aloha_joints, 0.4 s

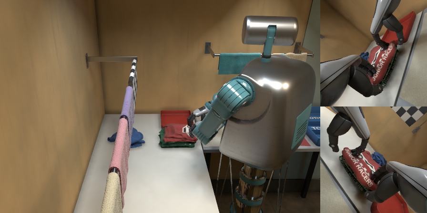R joints 22 32 -36 83 71 -40 -49, 475 -160 67, 18 16 -97, 53 81 23, 37, tips 15 22 125, 21 74 126, 4 74 126. L joints 34 -8 -86 73 -19 -96 93, 383 -58 67, 18 16 -97, -95 -23 -22, 37, tips 15 -22 124, 21 -75 125, 4 -74 125. Torso joints 418. Base. Camera -419 1155 986, 60 -66 -45, -74 -67 0
[0.588, -0.138, -1.493, 1.282, -0.329, -1.675, 1.630, 0.39, 0.015, -0.022, 0.124, 0.021, -0.075, 0.125, 0.004, -0.074, 0.125, 0.377, 0.567, -0.635, 1.452, 1.234, -0.693, -0.863, 0.38, 0.015, 0.022, 0.125, 0.021, 0.074, 0.126, 0.004, 0.074, 0.126, 0.418, 0.000, 0.000, 0.000]

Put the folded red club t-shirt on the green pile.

[0.634, -0.110, -1.473, 1.432, -0.272, -1.777, 1.581, 0.38, 0.015, -0.021, 0.124, 0.021, -0.072, 0.125, 0.004, -0.073, 0.125, 0.399, 0.616, -0.624, 1.580, 1.158, -0.777, -0.701, 0.38, 0.015, 0.021, 0.125, 0.021, 0.073, 0.126, 0.005, 0.073, 0.126, 0.418, 0.000, 0.000, 0.000]
